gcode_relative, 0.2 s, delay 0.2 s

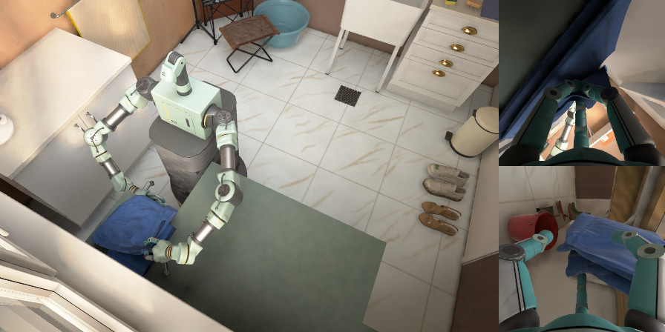R 442 22 637, 0 96 -27, 50 23 83, 97, tips 0 -56 147, 49 28 146, -49 28 147. L 669 190 857, 23 -82 -53, 94 6 33, 1, tips 0 2 147, 4 -6 148, -12 -10 146. Base. Camera 755 736 2183, -43 -24 -87, -48 88 0

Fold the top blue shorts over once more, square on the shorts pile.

T1 G91 G1 X-0.4 Y9.5 Z-0.3 A0.0 B0.0 C0.0 S97.6
T2 G91 G1 X0.0 Y0.0 Z0.0 A0.0 B0.0 C0.0 S41.4
